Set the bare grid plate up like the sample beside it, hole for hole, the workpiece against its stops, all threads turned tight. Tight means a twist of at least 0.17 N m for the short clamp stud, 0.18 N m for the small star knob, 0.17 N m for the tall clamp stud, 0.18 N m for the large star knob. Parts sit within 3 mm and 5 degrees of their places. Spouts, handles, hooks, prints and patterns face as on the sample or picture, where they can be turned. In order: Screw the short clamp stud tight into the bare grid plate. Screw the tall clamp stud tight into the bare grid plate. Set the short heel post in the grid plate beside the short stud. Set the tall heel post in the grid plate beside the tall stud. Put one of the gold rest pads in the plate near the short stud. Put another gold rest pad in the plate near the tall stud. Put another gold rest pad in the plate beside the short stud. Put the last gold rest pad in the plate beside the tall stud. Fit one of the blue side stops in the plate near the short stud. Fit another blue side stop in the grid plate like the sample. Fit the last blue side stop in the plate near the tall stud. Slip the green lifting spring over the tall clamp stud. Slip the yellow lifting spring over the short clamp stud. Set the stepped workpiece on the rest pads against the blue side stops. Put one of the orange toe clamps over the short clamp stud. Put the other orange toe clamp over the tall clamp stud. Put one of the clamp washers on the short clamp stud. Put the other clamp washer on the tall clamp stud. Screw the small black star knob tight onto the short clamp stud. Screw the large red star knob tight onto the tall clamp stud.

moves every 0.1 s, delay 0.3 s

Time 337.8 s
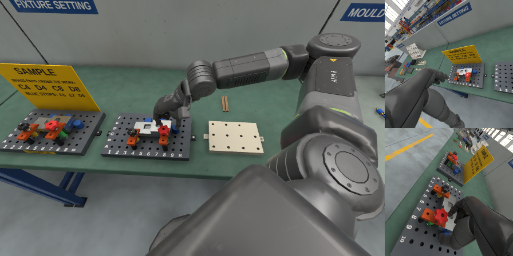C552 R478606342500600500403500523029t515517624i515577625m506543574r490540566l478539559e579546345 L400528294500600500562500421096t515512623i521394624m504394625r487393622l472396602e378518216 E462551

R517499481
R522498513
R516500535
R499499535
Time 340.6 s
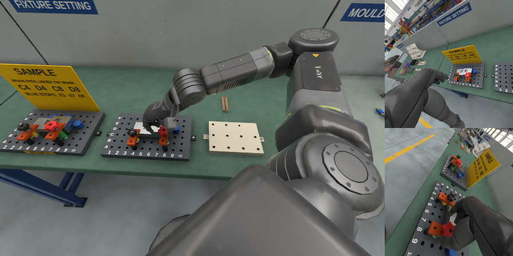C552 R472607333500600500402500522031t514515624i515577625m506543574r490540566l478539559e571546348 L400528294500600500562500421096t515512623i521394624m504394625r487393622l472396602e378518216 E462551

R483500518
R478500486
R484499464e477497510
R502498463e495498502
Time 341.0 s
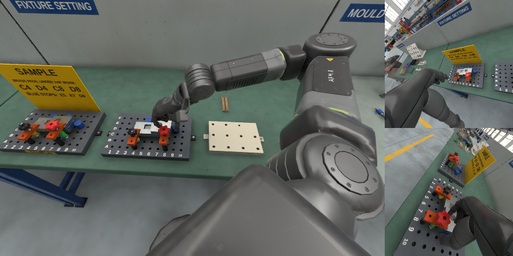C551 R477607342500600500403500523029t515516624i515578625m506543574r490540566l478539559e578547346 L400528294500600500562500421096t515512623i521394624m504394625r487393622l472396602e378518216 E462551

R516498480
R522500512
R516500535
R499499535
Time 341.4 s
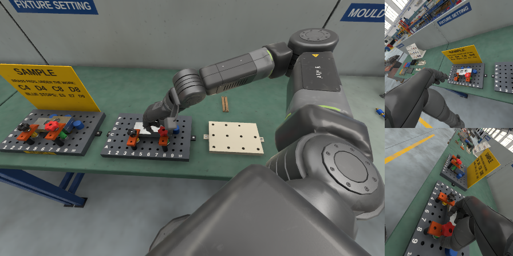C552 R471607334500600500403500522032t513513624i515577625m506543574r490540566l478539559e571546348 L400529294500600500562500421096t515512623i521394624m504394625r487393622l472396602e378518215 E462551

R484499518
R478499486
R484499464
R502499463e495499503
